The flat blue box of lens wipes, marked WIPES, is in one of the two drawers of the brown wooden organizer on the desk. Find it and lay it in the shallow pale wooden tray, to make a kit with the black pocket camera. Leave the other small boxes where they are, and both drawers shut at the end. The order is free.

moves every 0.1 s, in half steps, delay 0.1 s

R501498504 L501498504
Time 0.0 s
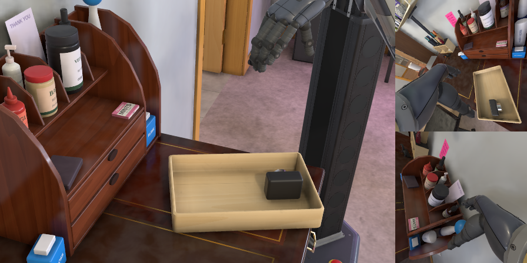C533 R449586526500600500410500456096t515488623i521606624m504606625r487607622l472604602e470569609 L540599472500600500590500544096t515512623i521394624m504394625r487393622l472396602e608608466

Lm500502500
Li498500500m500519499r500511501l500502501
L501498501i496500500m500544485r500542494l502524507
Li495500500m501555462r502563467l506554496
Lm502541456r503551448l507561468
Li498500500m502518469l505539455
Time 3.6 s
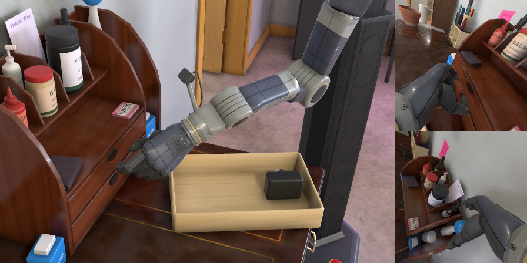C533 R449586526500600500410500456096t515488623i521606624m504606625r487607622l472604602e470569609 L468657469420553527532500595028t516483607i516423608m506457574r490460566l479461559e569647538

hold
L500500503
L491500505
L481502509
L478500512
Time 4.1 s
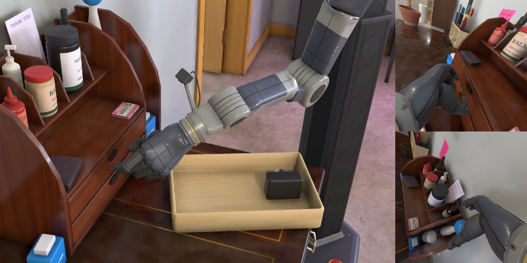C533 R449586526500600500410500456096t515488623i521606624m504606625r487607622l472604602e470569609 L466658470420553527532500595028t516483607i516423608m506457574r490460566l479461559e568646538

L478500512501500501500
L481500509
L484498506
L493498504
hold
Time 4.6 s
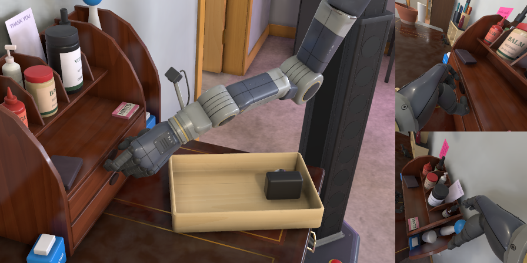C533 R449585526500600500410500456096t515488623i521606624m504606625r487607622l472604602e470569609 L461658472420553527532500595028t515483607i516423608m506457574r490460566l479461559e565645539

hold
hold
R501500501 L500498503
L501496501
L500496503t502501500
L496496504
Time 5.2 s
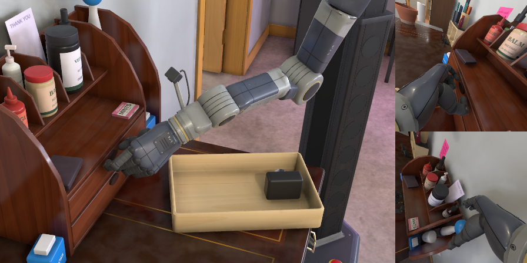C533 R449586526500600500410500456096t515488623i521606624m504606625r487607622l472604602e470569608 L461658472420553527532500595028t515483607i516423608m506457574r490460566l479461559e565645539

R503498503
hold
Lt503501500
Lt503492500i501508500
Lt502488499i501512500
Li501512500
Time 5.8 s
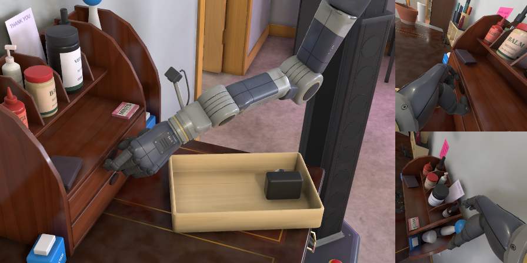C533 R449586526500600500410500456096t515488623i521606624m504606625r487607622l472604602e470569608 L461658472420553527532500595024t516481607i516426608m506457574r490460566l479461559e564645539

Lt502492500
Lt500502499i500502499
Lt500498498i501506497m500500497r500500498l500500498
Lt501494497i502510495r500500497
Lt501491498i502511496m500500497l501500497
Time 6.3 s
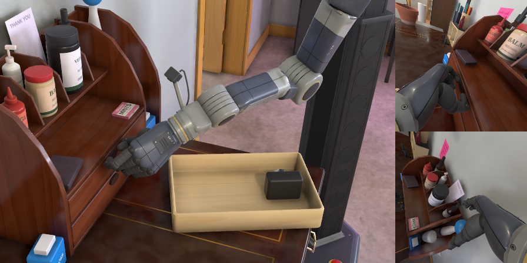C533 R449586526500600500410500456096t515488623i521606624m504606625r487607622l472604602e470569608 L461658471419553527531500595018t516477606i517431607m506457574r490460565l479461559e564645539

Lt501489497i502513496m500500497r500500497
Lm500500497r500500497l501499497
L500498506m500500497
Lm500500497r500500497l500500498
L506498503i502513494m500500497l500500498
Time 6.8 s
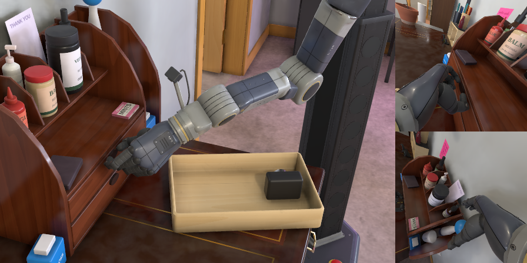C533 R449586526500600500410500456096t515488623i521606624m504606625r487607622l472604602e470569609 L461658471419553527532500595018t516477607i517431608m506456568r491460560l479460555e564645539

L513498502m500500497r500499497l500500498
L524498497
R503498503 L539498492m500499497r499499498l500499499
L551498488
L562498484
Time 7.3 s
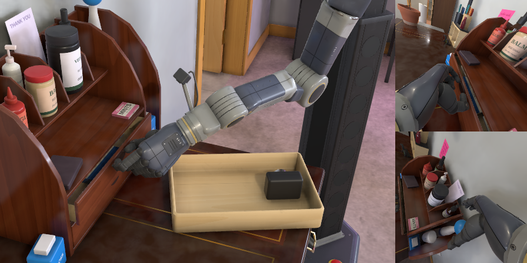C533 R449586526500600500410500456096t515488623i521606624m504606625r487607622l472604602e470569609 L467658470419553527532500595018t516477607i517431608m506456564r490459557l479460552e568646538

L566498483r500498499l500499499
L566498483
L566500483
R503498503 L566500483
L562500484
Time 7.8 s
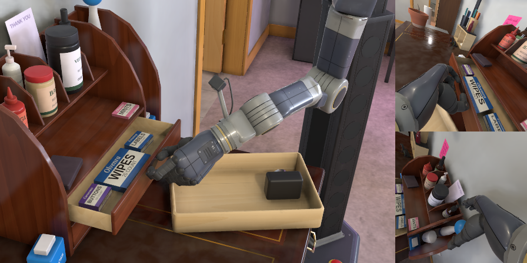C533 R449586526500600500410500456096t515488623i521606624m504606625r487607622l472604602e470569609 L484657464419553527532500595018t516476607i517431608m506455563r490457556l478458551e580649535

L553500487
L536498492
L517498498
hold
hold
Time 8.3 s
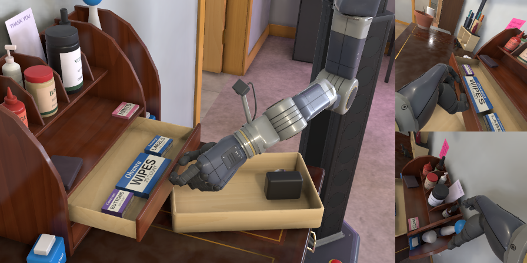C533 R449586526500600500410500456096t515488623i521606624m504606625r487607622l472604602e470569609 L493657461420553527532500595018t516477607i517431608m506455563r490457556l478458551e586650534

hold
L503500503t500495498i501507497
L506500503t500501500i500501500
L507500502t500502500i500499500
Lt500503500i500497500
L506498500t499505500i499496500
L507496499t500502500i500497500m500500502r500501501l500501501
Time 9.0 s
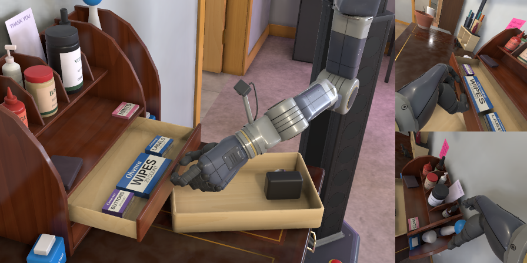C533 R449586526500600500410500456096t515488623i521606624m504606625r487607622l472604602e470569609 L494658461420553527532500595020t516478607i517430608m506455563r490457556l478458551e587650534

L521490494497502500500t499508504i499491503m500501506r500503503l501502503
L532482490496506498500t499511511i499484514r500502506l500502505
L523474492485522492500t499516516i499483516m500500506r500501504l500501503
L506466497471540486500t502512513m500500506r500500503l500500502
L494462500465548483500t501506506i500496504r500500502l501500502
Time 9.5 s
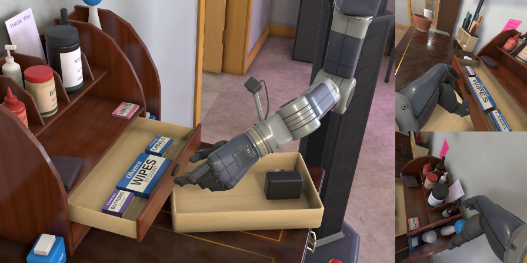C533 R449586526500600500410500456096t515488623i521606624m504606625r487607622l472604602e470569609 L499654459423556530539504592043t515492618i515411622m506456569r490460561l478461555e583649534

L493460501465550483500
L493460501465550483500t500501500m500500501r500500502
L494460503464550482500r500500502l500500502
L491464505464550482500t499502500r500500502
L484470506465550483500r500500502l500500502
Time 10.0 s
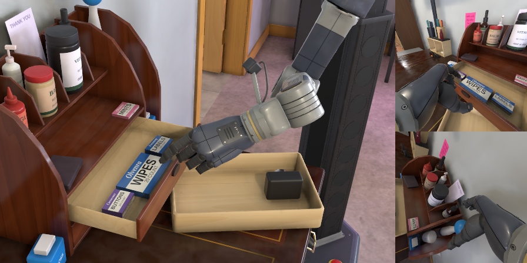C533 R449586526500600500410500456096t515488623i521606624m504606625r487607622l472604602e470569609 L498645459451578538578520560051t516498624i515407626m506456574r490460564l479461558e559643522

L473480512465548483500
L461490517465548483500
L451500521465550483500
L445506523465548483500
L442508526465548483500
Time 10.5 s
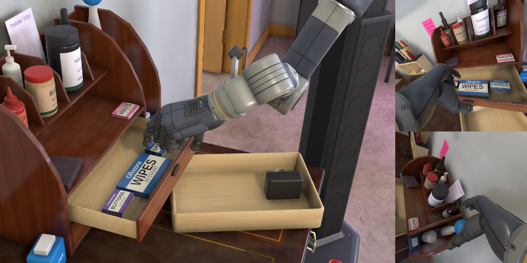C533 R449586526500600500410500456096t515488623i521606624m504606625r487607622l472604602e470569609 L490642462481595526598517511053t515500624i515407626m506456574r490460566l479461559e549635510

L445508526467548485500
L455506522472540488500e472474490
L467504517478528491500
L483502511487516495500
hold
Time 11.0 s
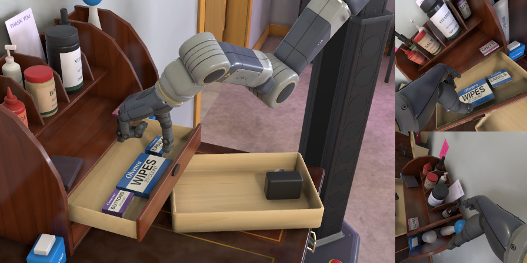C533 R449586526500600500410500456096t515488623i521606624m504606625r487607622l472604602e470569609 L477644466500600502595501469053t515500624i515407626m506456574r490460566l479461559e543629506

L501498501
hold
hold
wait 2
L503496503
hold
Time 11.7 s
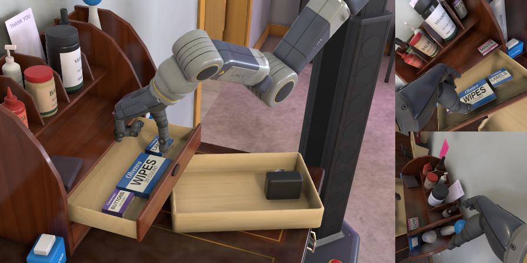C533 R449586526500600500410500456096t515488623i521606624m504606625r487607622l472604602e470569609 L477645467500600500594500467053t515500624i515407626m506456574r490460566l479461559e542628506

hold
hold
L500518503499500501500
L500538503
L501550501
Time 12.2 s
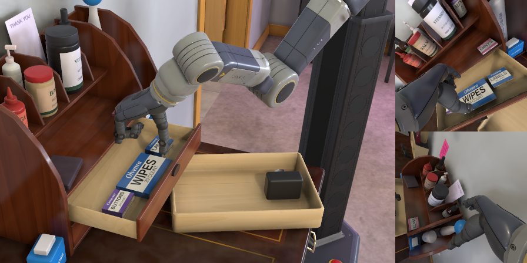C533 R449586526500600500410500456096t515488623i521606624m504606625r487607622l472604602e470569609 L476647467500600500594500467053t515500624i515407626m506456574r490460566l479461559e543629507

L503550500
L507546499
L510538499
L508530500
L504524502
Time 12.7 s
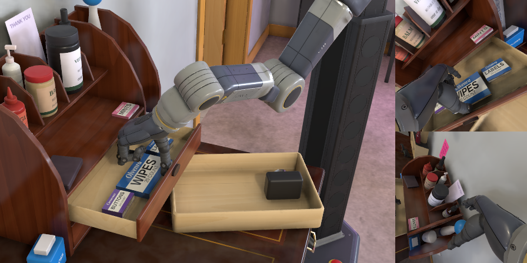C533 R449586526500600500410500456096t515488623i521606624m504606625r487607622l472604602e470569609 L478660467500600500594500467052t515499624i515407626m506456574r490460566l479461559e547633509

L501514501
hold
hold
hold
Lt500499499i500503499
Lt500496495i500510488
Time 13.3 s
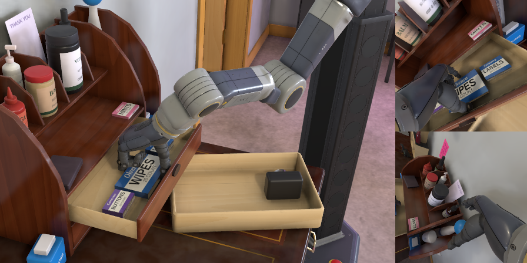C533 R449586526500600500410500456096t515488623i521606624m504606625r487607622l472604602e470569609 L478662467500600500594500467051t515498625i515407626m506456574r490460566l479461559e548634510

Lt500495494i500509490
Lt499497495i500502497
Lt499497503i501506507m500500499r500500499l500500499
Lt499493505i501514507m500500497r500500497l500500497
Lt499489503i501520502l501500497
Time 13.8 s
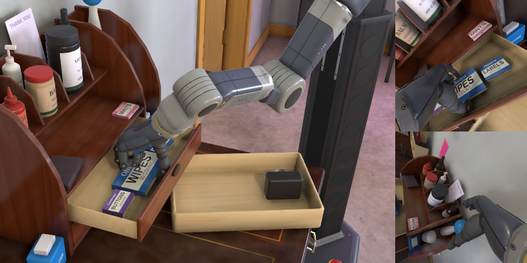C533 R449586526500600500410500456096t515488623i521606624m504606625r487607622l472604602e470569609 L477662467500600500594500467043t516492622i515411622m506456573r490460565l479461559e548634510

Lt500485500m500500497r500500497
Lt501484498m500500497r500500497l501499498
L501500501i502515498m500500497l501500498
Lm500500497r500500497l500500498
L501494501t501484499m500500497r500500497l500500498
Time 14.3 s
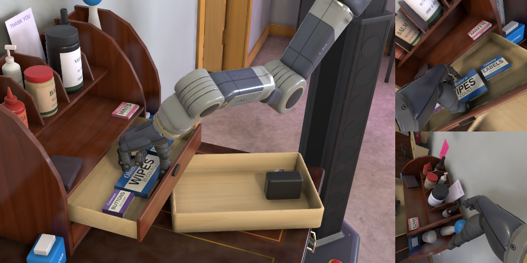C533 R449586526500600500410500456096t515488623i521606624m504606625r487607622l472604602e470569609 L478662467500600500594500467043t515493623i515414623m506456568r490460561l479460555e548634509

L501478501
L501458501m500500497r500499498l500499498
L503436503
L506422503
L521424505500496500500m500499498r499499499l500499499
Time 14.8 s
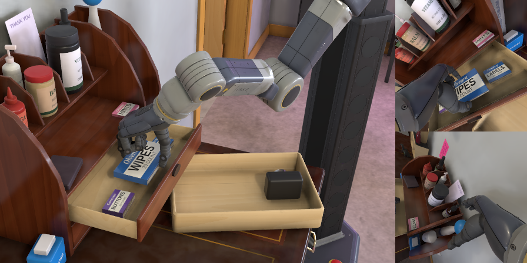C533 R449586526500600500410500456096t515488623i521606624m504606625r487607622l472604602e470569609 L478652467500600500594500467043t516493623i516414623m506456564r491459558l479459552e546632508

L541438509500488500500
L569464513500478500500
L591488516501472499500r500499499e537538534
L601500518501468499500
L600506520501468499500
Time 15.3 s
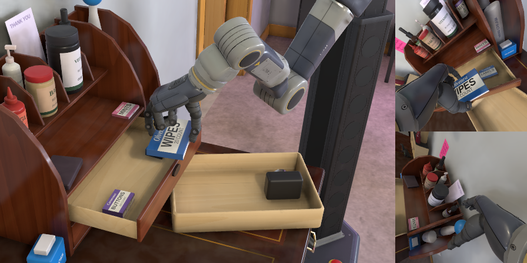C533 R449586526500600500410500456096t515488623i521606624m504606625r487607622l472604602e470569609 L494641469499600499599501484043t516493623i516414623m506455563r490458556l478459551e550636511

L594524519501470499500
L586544516501476499500
L569566513500484500500
L551576511500492500500
L534564507501496499500
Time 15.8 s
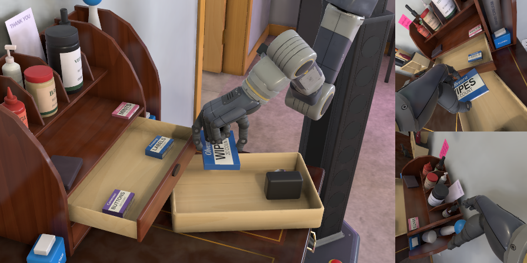C533 R449586526500600500410500456096t515488623i521606624m504606625r487607622l472604602e470569609 L516652473499600499600501507043t516493623i516414623m506455563r490458556l478459551e569647523

L521544505
L511524503
hold
hold
hold
L501514501499498501500
